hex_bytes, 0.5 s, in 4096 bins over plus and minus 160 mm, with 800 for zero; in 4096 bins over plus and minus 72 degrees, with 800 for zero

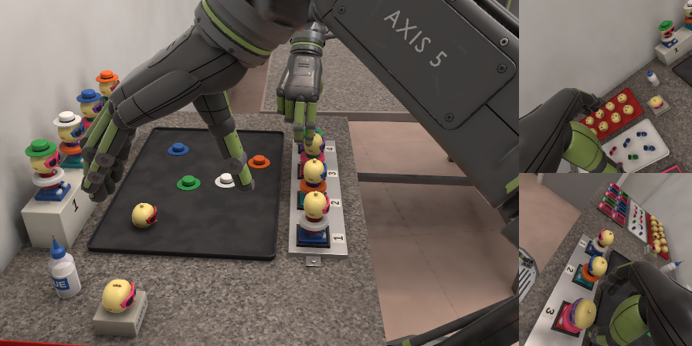R 88 420 809, 0 100 0, -22 0 -98, 52, tips 15 13 124, 24 80 125, 6 80 125, -10 41 63, -22 40 57. L -73 228 352, 0 100 0, 100 0 -8, 96, tips 15 12 123, 21 -106 124, 4 -106 125, -13 -107 122, -28 -104 102. Base. Camera 530, 0 54 84, 100 0 0

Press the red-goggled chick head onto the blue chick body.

46DB0678F805802A217458008008008008008008008008008017FE81D7FE7FE80F7F97FD803800800800000800800800800800800800800800800800800800800800800800800
